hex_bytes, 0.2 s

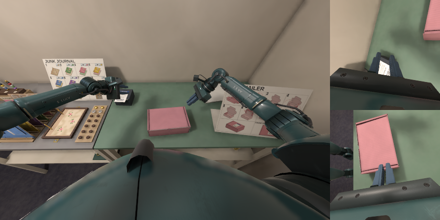R 143 469 446, -58 81 -7, -12 0 99, 7. L -232 427 508, 37 66 66, 7 69 -72, 24. Base. Head -9 50. Camera 627, 0 77 64, 100 0 0

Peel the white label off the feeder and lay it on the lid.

800800800800800800FFF61783784682C80380EC7A800800800800800
